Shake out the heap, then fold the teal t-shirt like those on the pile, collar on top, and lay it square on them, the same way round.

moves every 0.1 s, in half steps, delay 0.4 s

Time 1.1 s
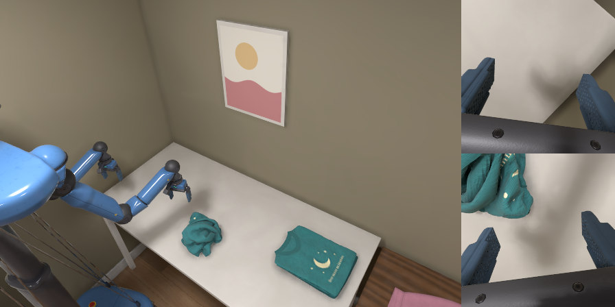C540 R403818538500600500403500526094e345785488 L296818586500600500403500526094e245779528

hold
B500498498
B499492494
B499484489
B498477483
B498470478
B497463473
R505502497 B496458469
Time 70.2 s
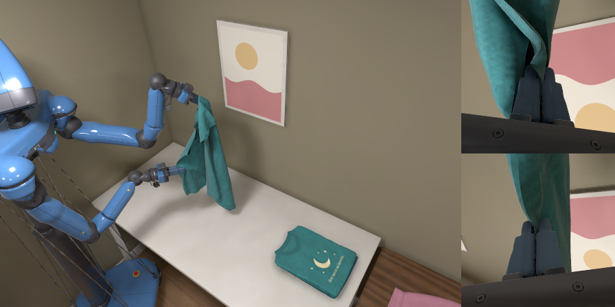C540 R415762538593512536464498593006e310790466 L453684560576561522477495597007e377722550

R452440506502484498500 L474494569503488492500
R456434507502484498500 L472496568503488492500
R458430507503484496500 L472496568501490492500
R460428508503484496500 L474496569501490492500
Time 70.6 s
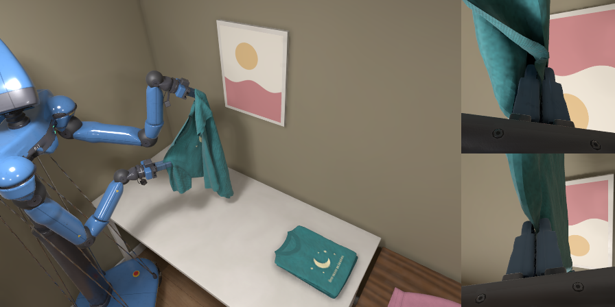C540 R401751538588509547453498588006e305792462 L447684576577556530467495594007e376726558

R462424510503484496500 L472496568503490492500
R464422512501484496500 L473496566503490492500
R463420516500484498500 L473494566501490492500
R462418522502484498500 L473494566501488492500
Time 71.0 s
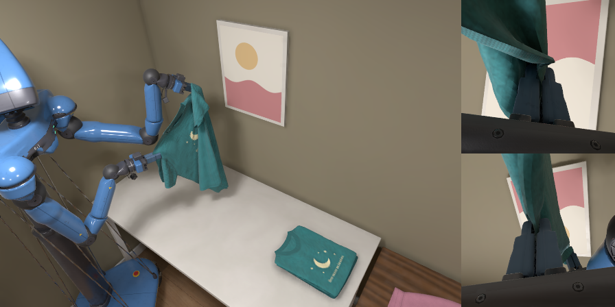C540 R391737539582507557443498582006e307791465 L442683591577551537460496591007e375730567

R461418528503484496500 L472496568501490492500
R458418536503482496500 L470498568503490494500
R455416541503482496500 L471496566503490494500
R454412543503484496500 L471496566501490492500
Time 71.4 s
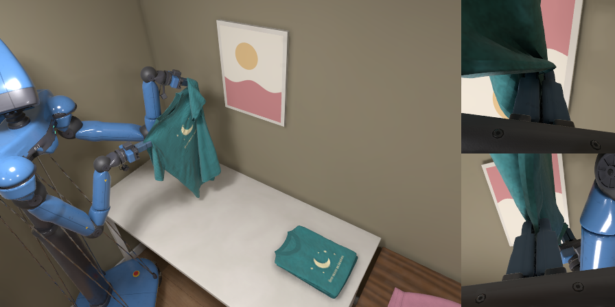C540 R383720542574505567433499575006e314787474 L436682606577547543453497588007e372732576

R452412547502484498500 L471496566501490492500
R451414549502486498500 L473496564503492494500
R463434539503490496500 L477498555503492494500
R481466517502494498500 L486500534
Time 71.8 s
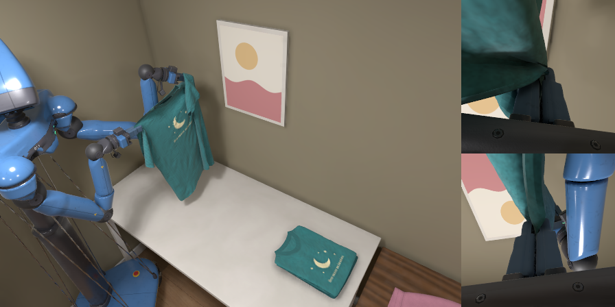C540 R374702550565503576424499565006e324778489 L429682620576543549446498584007e368734585

L498500512
hold
hold
hold
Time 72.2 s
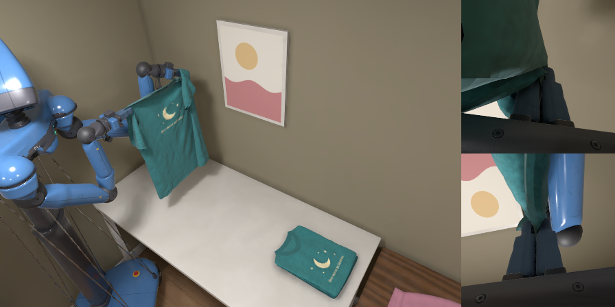C540 R365685560558501582418500558006e328764506 L423681634574539554441500581007e364736594

hold
hold
hold
hold
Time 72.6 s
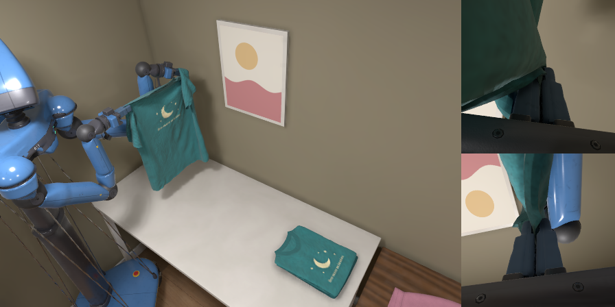C540 R365684561556501583417500556006e328762507 L422681635574539555441500581007e364736595

hold
hold
hold
hold
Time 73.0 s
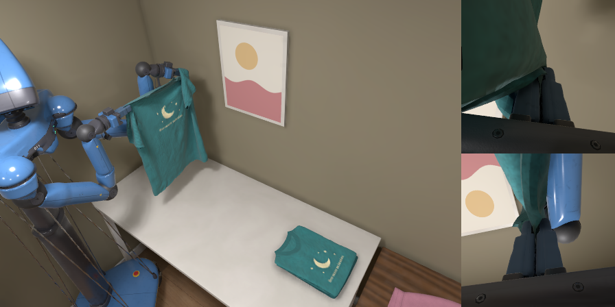C540 R365684561556501583417500556006e328762507 L422681635574539555441500581007e364736595

hold
L504500503
hold
hold
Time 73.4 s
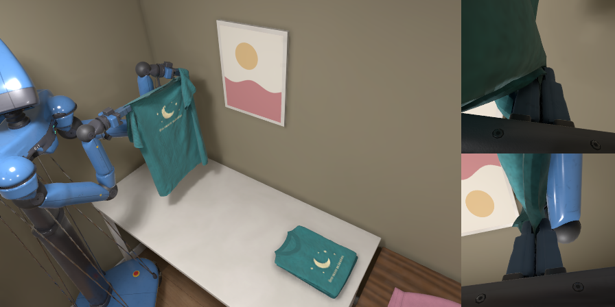C540 R365684561556501583417500556006e328762507 L422681635574539555441500581007e364736595

hold
hold
hold
hold
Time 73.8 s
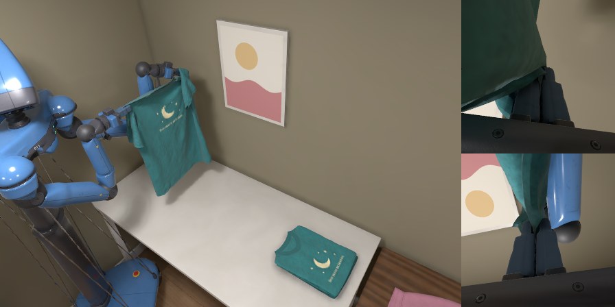C540 R365684561556501583417500556006e328762507 L422681635574539555441500581007e364736595

hold
hold
hold
hold
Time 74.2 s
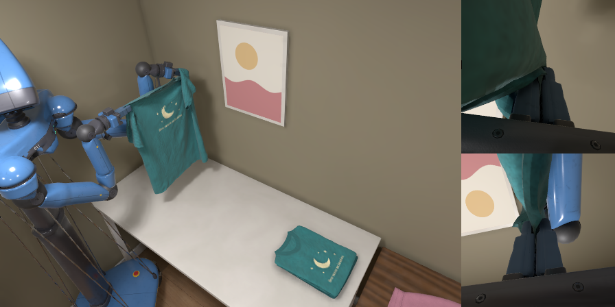C540 R365684561556501583417500556006e328762507 L422681635574539555441500581007e364736595

hold
hold
hold
hold
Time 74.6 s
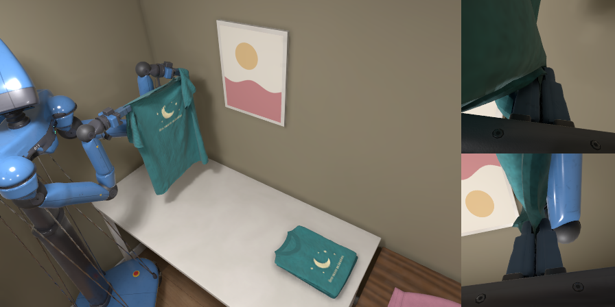C540 R365684561556501583417500556006e328762507 L422681635574539555441500581007e364736595

hold
hold
hold
hold
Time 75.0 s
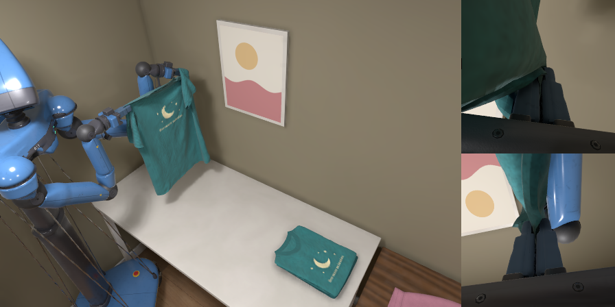C540 R365684561556501583417500556006e328762507 L422681635574539555441500581007e364736595

hold
hold
hold
hold
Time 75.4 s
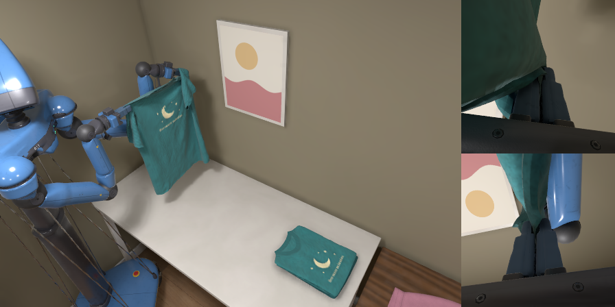C540 R365684561556501583417500556006e328762507 L422681635574539555441500581007e364736595

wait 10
R523492473502508498500 L535514482492494497500
R544474457503514496500 L561516463487488494500
R534420463 L552452470491490494500
R513364480504504499500 L524378488
R497346491 L504350501
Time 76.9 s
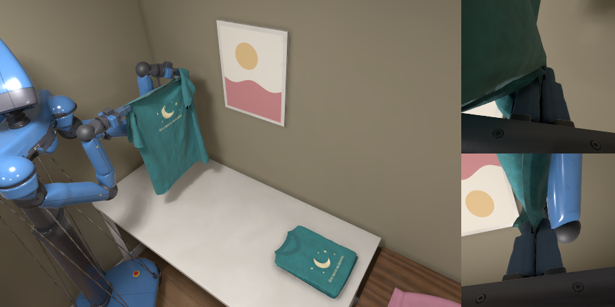C540 R365684561556501583417500556006e328762507 L422681635574539555441500581007e364736595

R488394496 L495396505
R488464496 L495466505
R494552497 L501556504
R503624494 L508628501
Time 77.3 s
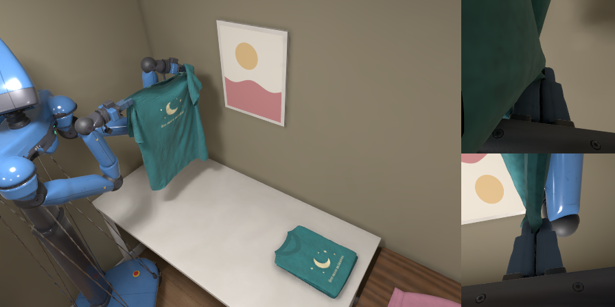C540 R372668555561500579421500561006e338747513 L432670629572541556437507577007e370724590

R507654493 L514660502
R505608493 L512612502
R499538492 L504540501
R491450492 L498450502
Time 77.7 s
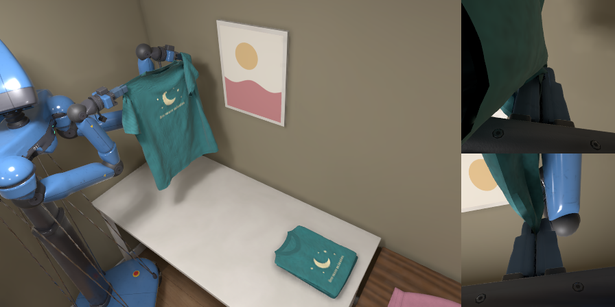C540 R370659556561500579421501561006e340739516 L429662630573540555437508577007e372716590

R489376494 L498378502
R490342496 L498344502
R495382493 L502386502
R499452492
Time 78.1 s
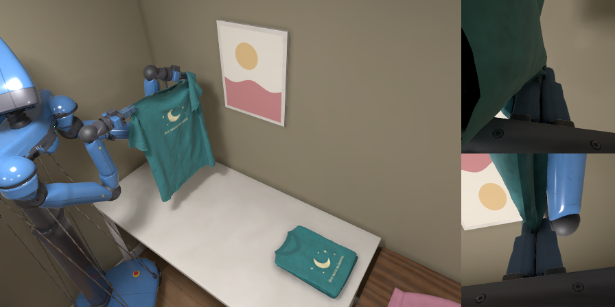C540 R372682555561500579421500561006e332761505 L432684629573540556437508577007e367737588

R503538492 L508542501
R503612494 L508614501
R503652496 L510656504
R499618496 L505624505
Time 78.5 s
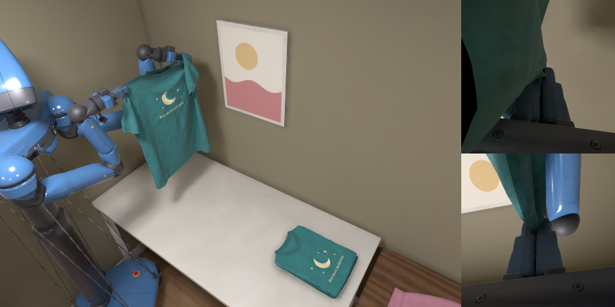C540 R370656556561500579421500561006e341735518 L430658630573541555437508577007e372712590

R495554493 L501558504
hold
hold
hold
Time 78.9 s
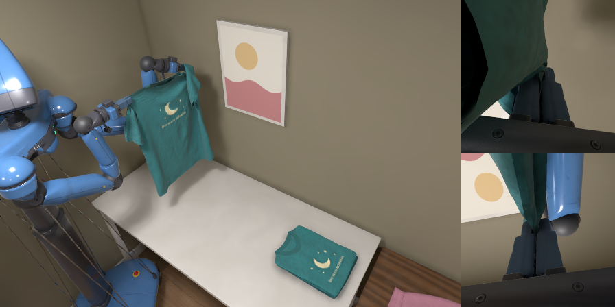C540 R371675556561500579421500561006e335755509 L431677629573540556437508577007e369731589

hold
hold
hold
hold
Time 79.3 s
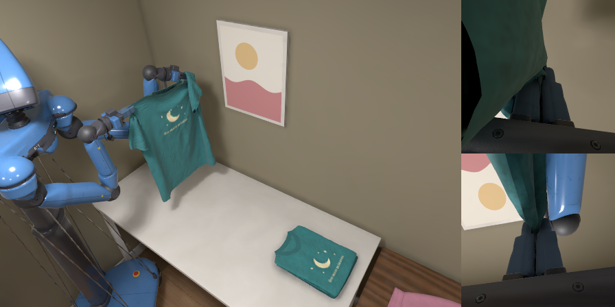C540 R371682555561499579421500561006e332762505 L430684630573540556437508577007e366737588

hold
hold
hold
hold
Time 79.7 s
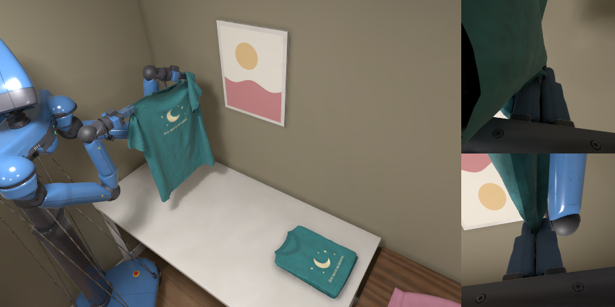C540 R371682555561500579421500561006e332762505 L431685630573541556437508577007e366737588

hold
hold
hold
hold
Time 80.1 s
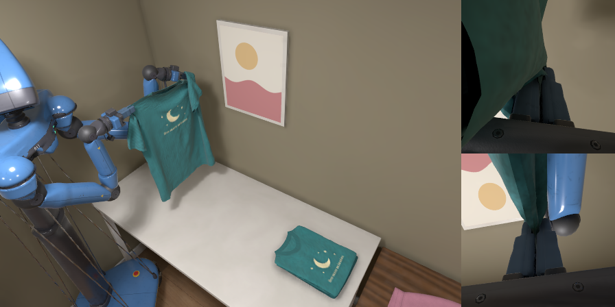C540 R371682555561500579421500561006e332762505 L430684630573540556437508577007e366737588

hold
hold
hold
hold
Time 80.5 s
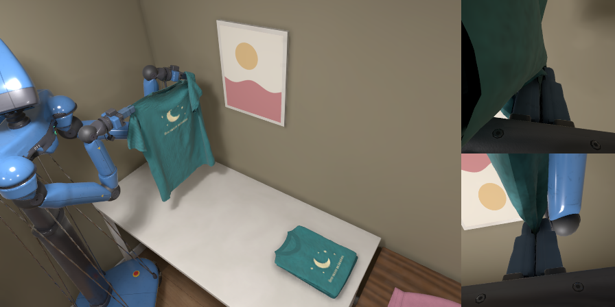C540 R371682555561500579421500561006e332762505 L431684630573541556437508577007e366737588

R497508493500502502500 L504510501496498499500
R497520493497502506500 L502522498492494499500
R495534491494502511500 L500536498486490500500
R494546489491502515500 L499546496480488501500
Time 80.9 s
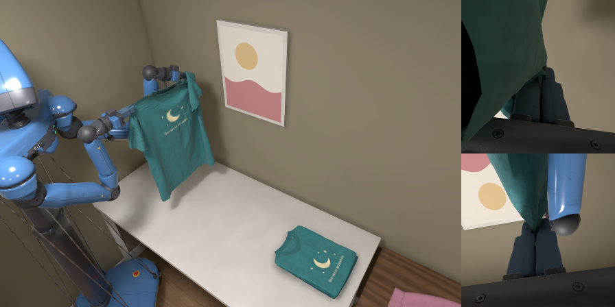C540 R371682555561500579421500561006e332762505 L430684630573540556437508577007e366737588

R492554487489502516500 L497556493476486500500
R492558487489502518500 L497560493474486500500
R492562487487502518500 L495562495471486501500
R492562489487504518500 L495560495471484501500
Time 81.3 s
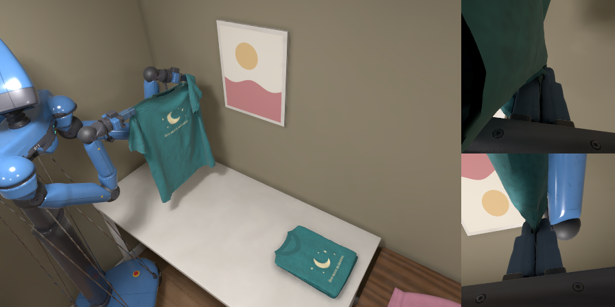C540 R371686555562505579421498562006e331763504 L430689629571544555434513574007e366739587

R492562489487504520500 L495562493471484501500
R492562489489502520500 L495562491472484499500
R492560487489502520500 L495562491472484499500
R492560487487502520500 L497560491471484501500
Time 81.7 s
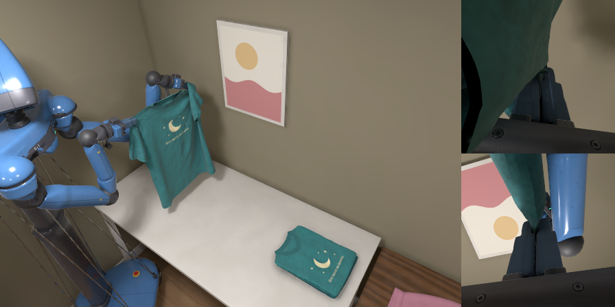C540 R369698553561520577422494563006e329766502 L429701628566555552428526564007e364743586

R492558487487504518500 L497556491473486502500
R494554489489504516500 L497552491478488500500
R495540493492502513500 L499540494484490499500
R497526493494502509500 L500528498488492498500
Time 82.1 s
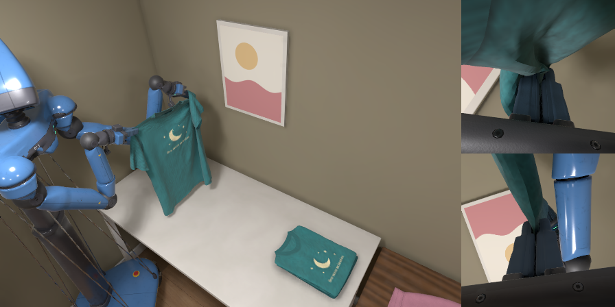C540 R368712551558535573425489565006e327770499 L427714626560565546421538549007e361748586

R497514493 L500514498
hold
L502500500500500500500
L502500500
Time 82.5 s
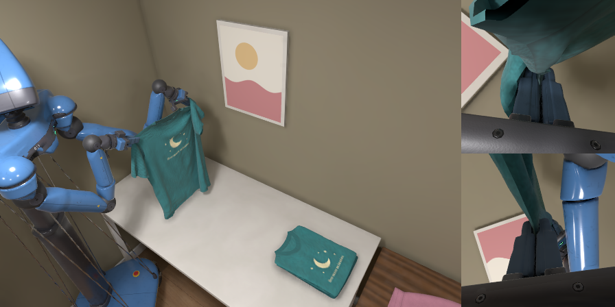C540 R367722550554548569427486567006e326773496 L427725624556573540417544535007e359752586

hold
hold
hold
hold
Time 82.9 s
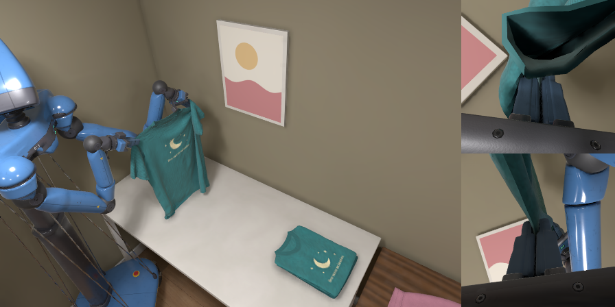C540 R366724549553550568428485567006e325773495 L426727624556574538417546532007e358753586

hold
hold
hold
hold
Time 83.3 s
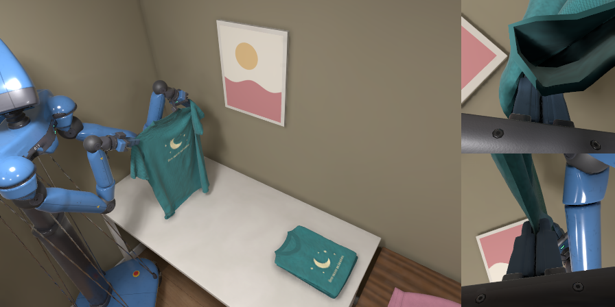C540 R366724549553550568428485567006e325773495 L426727624555574538417546532007e358753586

hold
hold
hold
hold
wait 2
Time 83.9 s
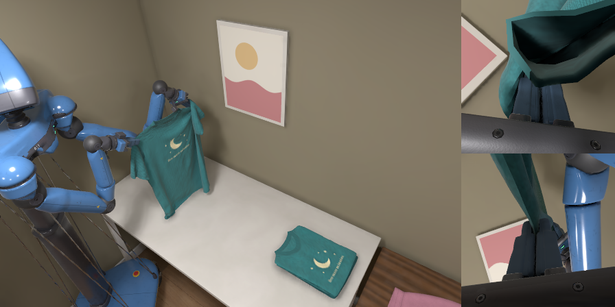C540 R366724549553550568428485567006e325773495 L426727624555574538417546532007e358753586

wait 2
R502500498 L502500500493490495500
R507500497 L502498498484478489500
R509500497 L505498497473464479500
R511500498502500498500 L509498497464450472500
R512500500 L511498498457442468500
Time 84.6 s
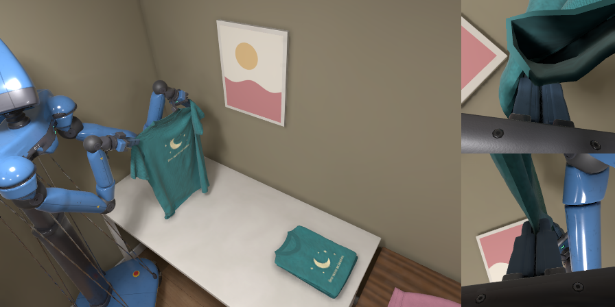C540 R366724549553550568428485567006e325773495 L426727624555574538417546532007e358753586

R514500500502500498500 L512496498455438466500
R514498500502502498500 L511498498455438466500
R512500498502502498500 L509498497459444469500
R508500499 L508498499467456476500
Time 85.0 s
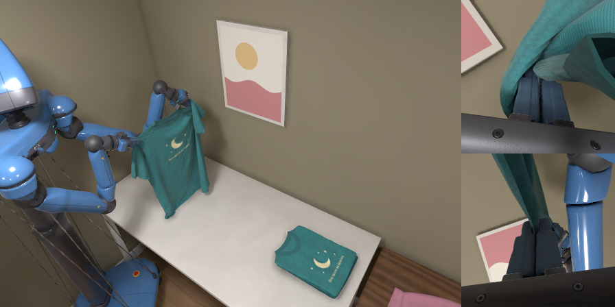C540 R368724550553549569427485567006e326773495 L427726624556574538420560501007e358753586

R511496506 L511494506480472485500
R533476536 L533476536489486490500
R552458563502500500500 L554458566497494495500
R540468551 L542468554
